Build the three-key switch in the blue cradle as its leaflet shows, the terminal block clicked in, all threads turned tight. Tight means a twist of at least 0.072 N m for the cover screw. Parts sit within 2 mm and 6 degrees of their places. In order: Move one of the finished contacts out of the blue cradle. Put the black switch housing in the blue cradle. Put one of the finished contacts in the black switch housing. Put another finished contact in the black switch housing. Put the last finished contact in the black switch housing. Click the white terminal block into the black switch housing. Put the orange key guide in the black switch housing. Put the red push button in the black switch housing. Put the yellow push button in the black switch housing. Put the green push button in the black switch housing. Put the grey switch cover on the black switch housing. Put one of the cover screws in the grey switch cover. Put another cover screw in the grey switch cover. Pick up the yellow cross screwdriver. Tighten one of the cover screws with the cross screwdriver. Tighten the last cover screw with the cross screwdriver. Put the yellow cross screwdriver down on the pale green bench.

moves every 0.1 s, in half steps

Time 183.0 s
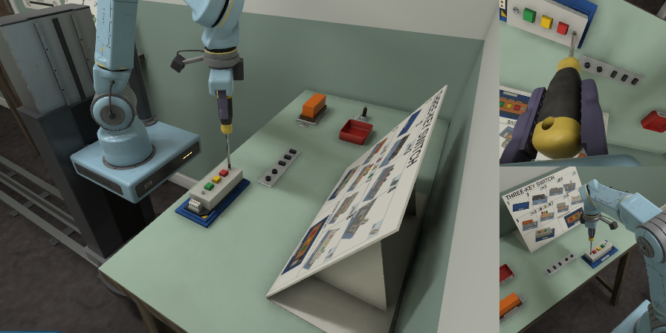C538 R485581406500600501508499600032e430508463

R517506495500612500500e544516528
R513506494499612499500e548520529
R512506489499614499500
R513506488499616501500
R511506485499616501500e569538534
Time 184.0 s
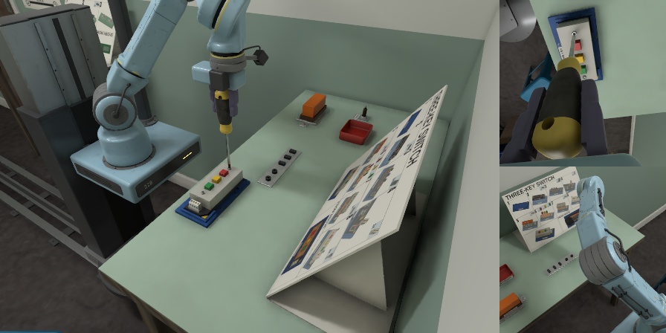C538 R488581400501600501580500440032e461526477

R491506490497614503500e576572515
R488506492497614503500e570572509
R485506495497616503500e565572506
R483508496499608501500e558570501
R487508498500586503500
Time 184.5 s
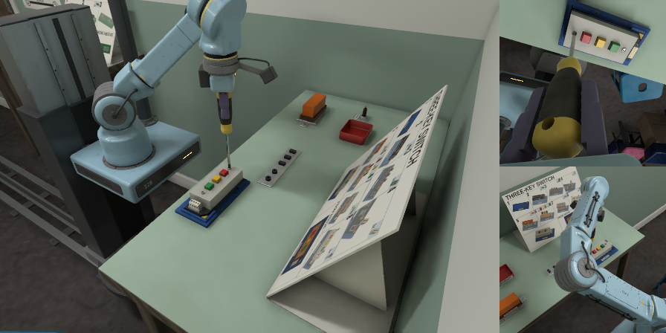C538 R485581398501600501488501401032e478543478

R493506501498556504500
R497500503497522503500
R500496503497498503500
R501492499500492503500
R500490497501490501500
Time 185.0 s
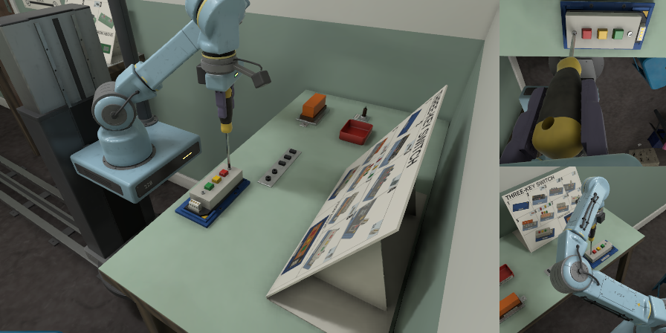C538 R484580399500600500468500405032e480547478

R501492499500472500500
R507496502500446500500
R513498502500418500500
R514500503500398500500
R514498506500390500500e443440497
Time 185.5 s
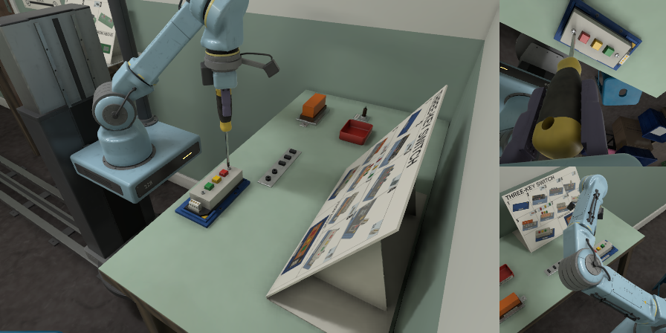C538 R486579399500600499527499404032e471536479

R515498508501390501500e441442492
R512500510501392501500e437444487
R506500516500388500500e431444484
R502498517500390500500e431450481
R502498514501390501500e433454474
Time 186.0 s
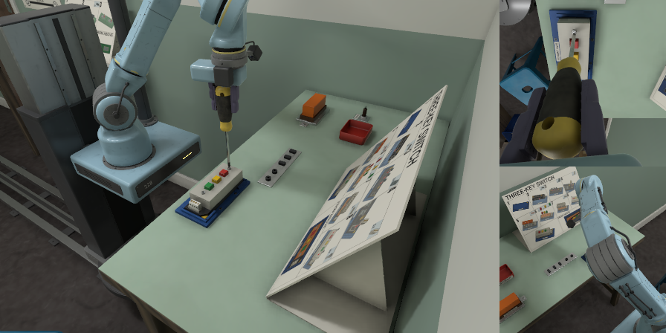C538 R489579402500600500597500477032e453520475

R499498511501392501500e436458469
R494500514500390500500e436462469
R492500515500392500500e440468470
R490498512500392500500e446474471
R490498507501390501500e452480471
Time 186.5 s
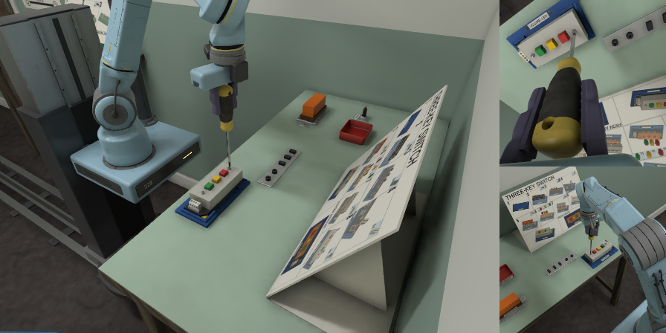C538 R487579405500600500568500573032e437511467

R488500505501390501500e456484472
R484500504500392500500e461486478
R483498499501394499500
R486500499500398500500
R488500492500398500500
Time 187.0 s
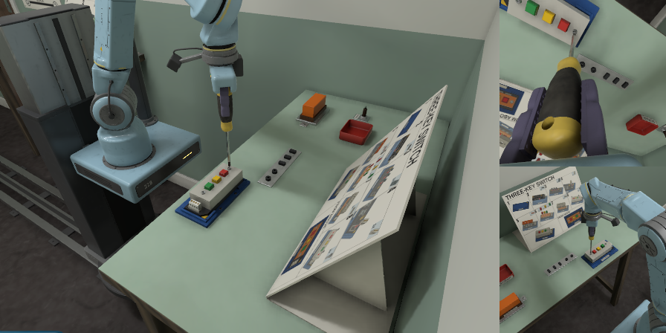C538 R484579406500600501484499599032e427507461

R489498494500400500500
R489500491500404500500
R492502491500414500500
R495502491500430500500
R497504494500456500500
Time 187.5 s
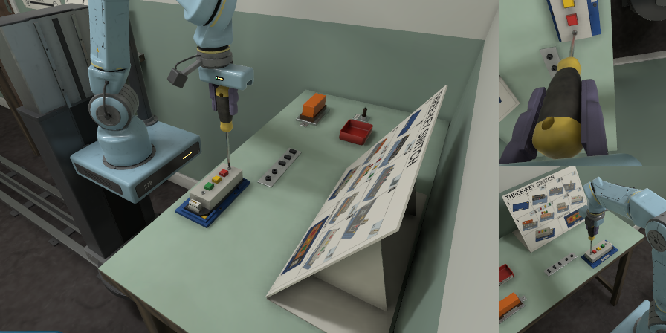C538 R481579404500600500411500546032e424506457

R499508499
R500510500
R500508500500500500500
R500508500
Re511504506
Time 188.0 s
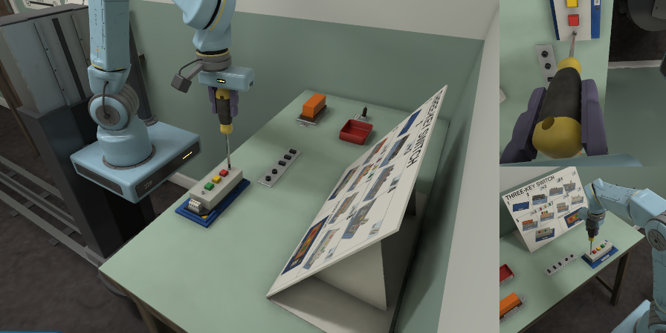C538 R481581404500600500408500538032e424506457

hold
hold
R501506499501504501500
R503506500501524501500
R503506506500548500500
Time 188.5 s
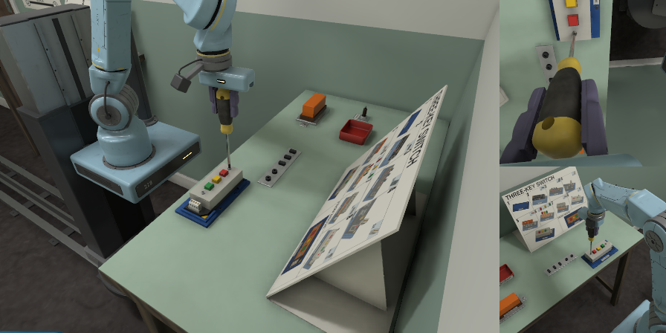C538 R481581404500600501411500545032e425507458

R505506512497574500500
R511506512499590501500
R510506508500580500500
R507506505500556500500
R507506502500540500500
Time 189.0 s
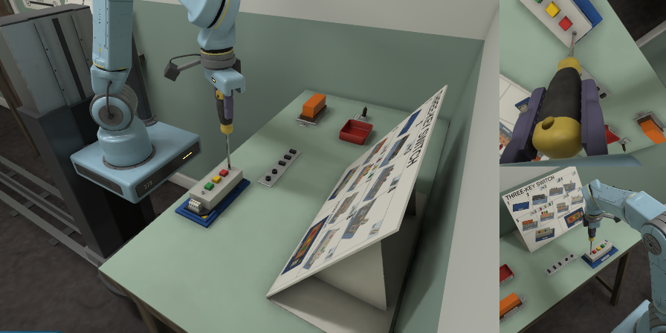C538 R483581406500600500456500590032e426507460

R507506502500536500500
R506506500500534500500
R504506502499536499500
R506506503499542499500e514504512
R510506502499568499500
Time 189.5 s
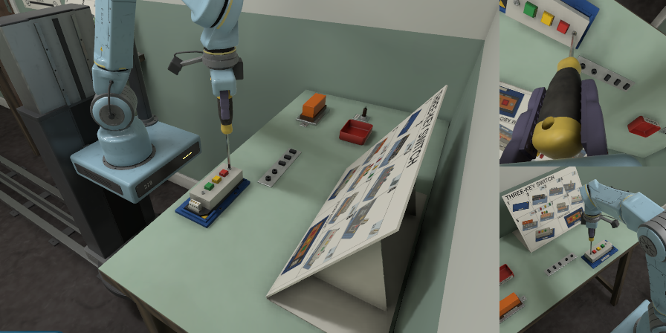C538 R484581406500600500489500599032e429508462

R516506499500596500500
R517506495500610500500
R514506495499614499500e548518529
R513506491499614499500e555524534
R512506489497614500500e561530534
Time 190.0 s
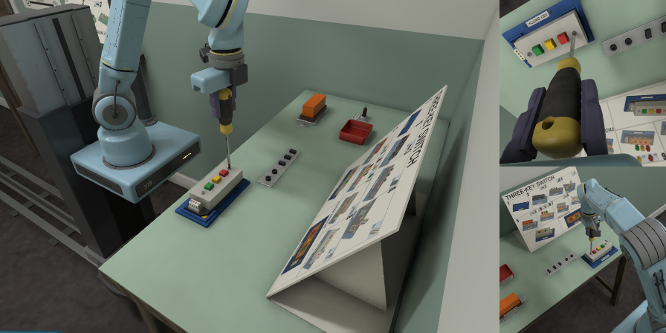C538 R487581405501600501577499564032e439512468

R511506485499616501500e565534533
R506506486497610500500e567538531
R503506489497582500500e553534525
R499506493497554500500
R502506493499542501500
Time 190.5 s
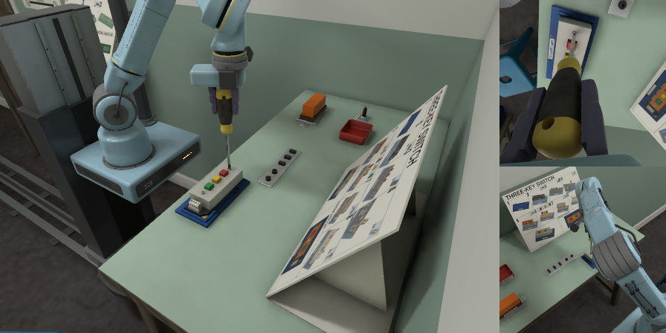C538 R489581402501600500599499485032e453520475

R502506493499538501500
R499506493499540501500
R496504493499544499500
R495506491497570500500e547538516
R492506488499600501500e567558520
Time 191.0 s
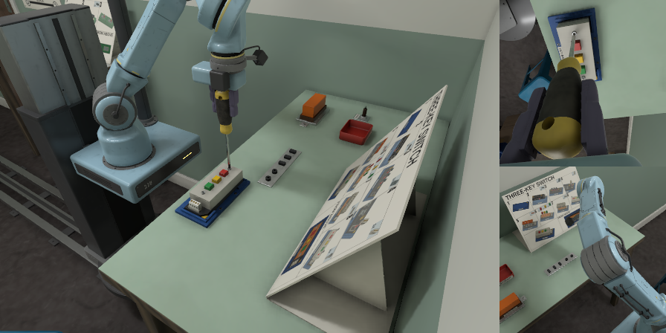C538 R488581400501600501582499443032e461525477

R491506490497612503500
R488506492497614503500
R486506494497616503500
R483506496499612501500
R486506499499592501500e551562500
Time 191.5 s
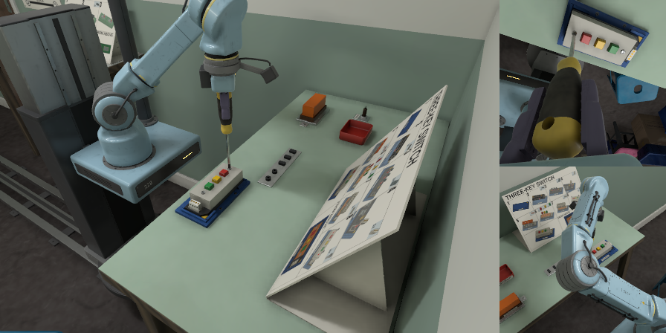C538 R485581398501600500492501400032e477542478

R491504502497564503500
R499500501498528504500
R499496499500500503500
R499492499
R497490500500494500500
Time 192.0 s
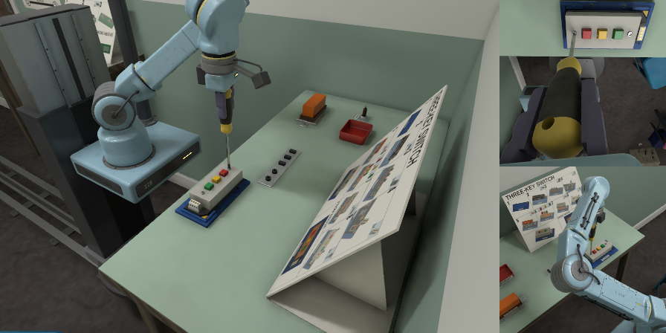C538 R484580398500600500467500405032e480546478

R503492500500476500500
R508496500500450500500
R511498501500422500500
R514498503500400500500
R514498506500392500500
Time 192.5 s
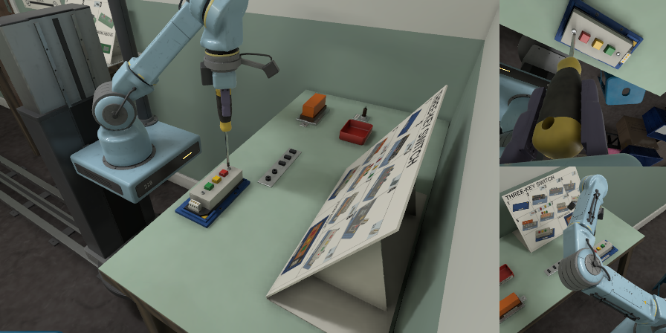C538 R486579399500600500524500403032e471536479

R515500508501392501500e442444493
R511498509501392501500e441448489
R506498513500388500500e434446484
R504498516500390500500e431448481
R505500514501390501500e433454474
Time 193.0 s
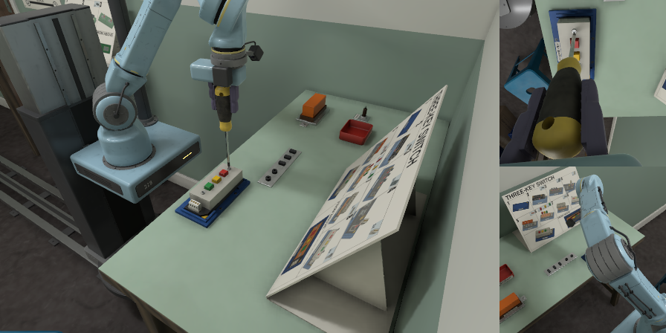C538 R489579402500600500596500473032e454520475

R501500513501392501500e436458472
R495498515500390500500e436462472
R491498517500390500500e439468472
R490500512500390500500e443474470
R490500507501390501500e450478469
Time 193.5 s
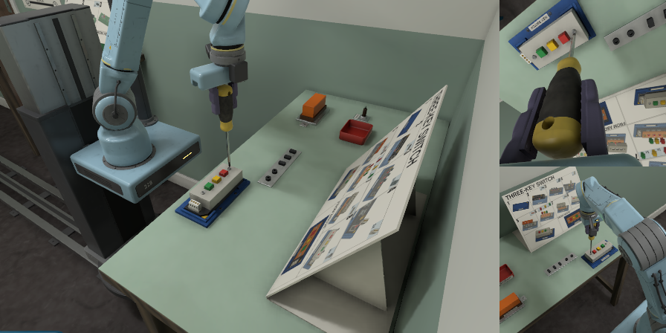C538 R487579405500600500571500570032e437511467

R488498505501390501500e456484472
R486498505500392500500e461486478
R484500504500396500500e467490481
R483500499500396500500e473492482
R486500494500398500500
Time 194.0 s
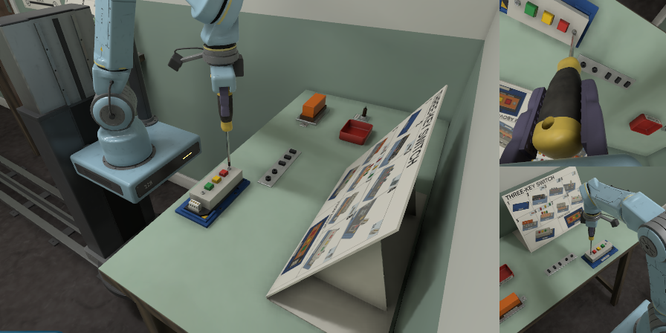C538 R483579406500600500477500597032e427507461

R489498494500402500500
R492500491501404501500
R493500490501412501500
R495502491500426500500
R495504491501450499500
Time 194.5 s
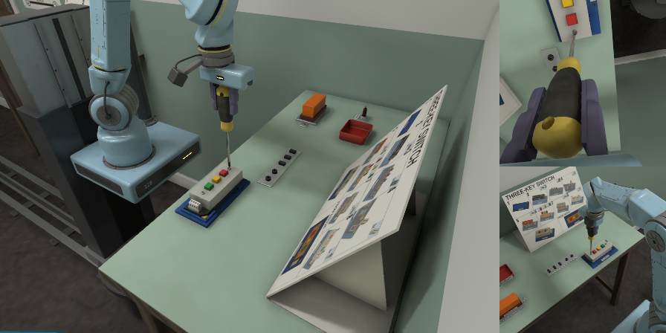C538 R481579404499600500412500548032e424507457

R497508494501476499500
R500510497
R499508501
R500506500
R500506500
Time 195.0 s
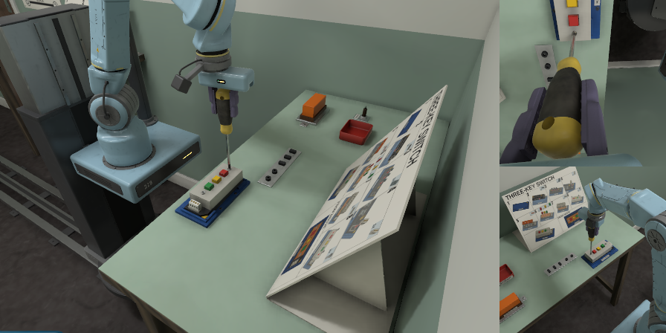C538 R481581403500600500408500538032e424507457

hold
hold
R503506506499524501500
R505506509499550501500
R505506509500574500500e514502512
R507506507501592499500e518504516
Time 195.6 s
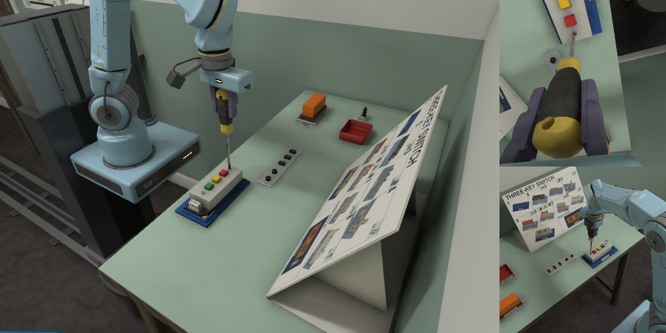C538 R481581405500600500425500566032e425507458

R511506509500602500500
R517506509499604501500
R514504503500596500500
R514506501500588500500
R511506501499580499500
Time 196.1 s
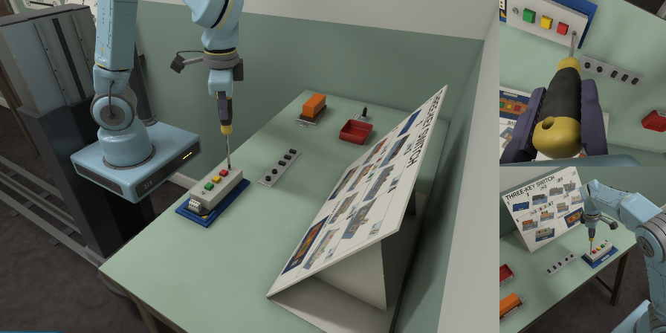C538 R484581406500600501498499600032e430508462

R511506501497574500500e526508520
R509504498499568499500e529510520
R510504496500564500500
R509504495500562500500
R506504495499562499500
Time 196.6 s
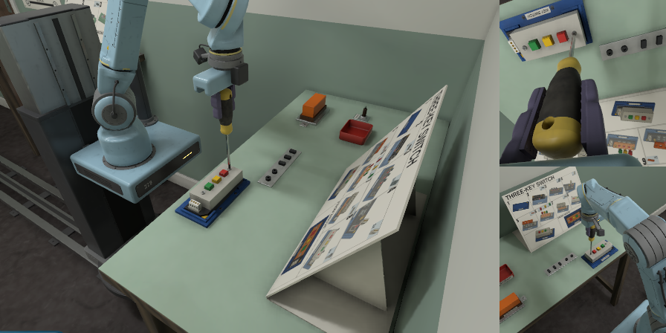C538 R487581406500600501563499578032e437511466

R506504495499562499500
R510506493499560501500e537518520
R507506493499562501500e541522522
R505504493497562500500e536520521
R502504490499560499500e536520519
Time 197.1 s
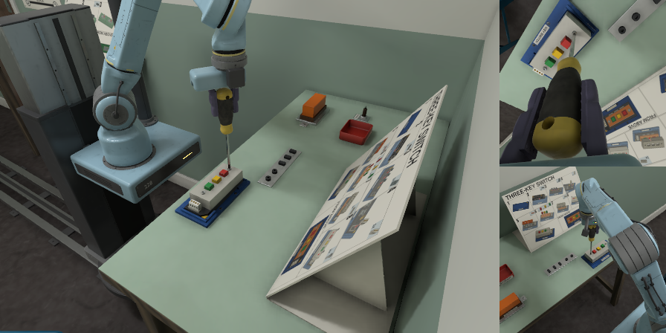C538 R488581404501600500595499531032e445515471

R503504489500560500500
R503506492499560501500
R500504492497562500500
R499506493497562500500
R499506490499562501500
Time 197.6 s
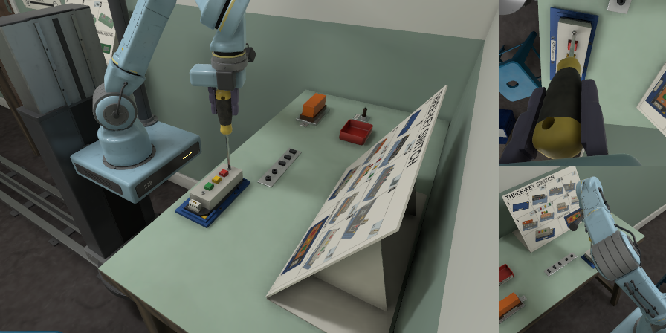C538 R489581402501600501597499476032e454520475

R500500500500498500500
hold
hold
hold
hold
